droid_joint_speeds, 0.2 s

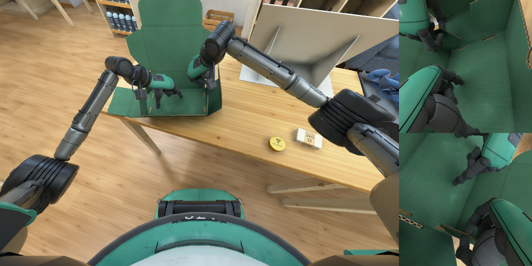R joints 74 23 -64 89 50 -73 -29, 599 -22 62, 34 -35 -87, 24 93 -28, 0, tips 19 39 106, 19 55 106, 6 45 62, -10 43 55, -22 42 50. L joints 40 31 -27 99 59 -75 -32, 543 124 14, 2 0 -100, -49 87 -1, 64, tips 15 8 124, 15 -100 125, 6 -43 74, -10 -40 66, -22 -39 59. Torso joints 159. Base. Head 0 50. Camera 170 -1 458, 45 0 -89, 0 -100 0

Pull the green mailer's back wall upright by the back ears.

[-0.10, 0.16, -0.18, 0.30, -0.17, 0.12, 0.27, 1.00, 0.000, 0.000, 0.000, 0.000, 0.000, 0.000, 0.000, 0.000, 0.000, 0.000, 0.000, 0.000, 0.000, 0.000, 0.000, 0.00, 0.00, 0.00, 0.00, 0.00, 0.00, 0.00, 0.48, 0.000, 0.000, 0.000, 0.000, 0.000, 0.000, 0.000, 0.000, 0.000, 0.000, 0.000, 0.000, 0.000, 0.000, 0.000, 0.002, 0.000, 0.000, 0.00, 0.00, 0.00]
